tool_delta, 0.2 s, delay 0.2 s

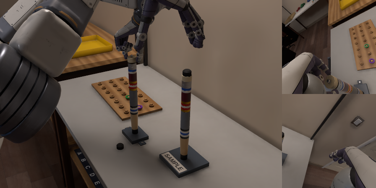R 48 197 639, 0 100 0, 98 0 19, 96, tips 15 -12 123, 21 106 124, 4 106 125, -13 107 122, -28 104 102. L -40 366 1028, 0 100 0, 76 0 -65, 22, tips 15 -21 124, 15 -73 126, 6 -44 74, -10 -40 66, -21 -39 59. Base. Camera 1424, -1 44 90, 100 3 0

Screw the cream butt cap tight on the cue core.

R500500500 L500499500500500507478t500487500i501513500m500500500r500500499l500500500 B500500500
